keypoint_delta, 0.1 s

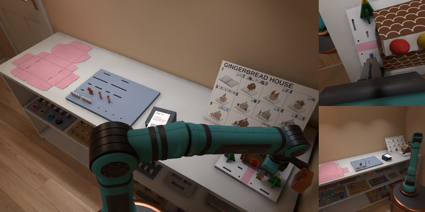R 357 876 483, -12 99 9, 62 0 78, 5. Camera 959, -3 72 69, 100 5 0

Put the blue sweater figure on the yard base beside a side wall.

R500507500504501504497501496
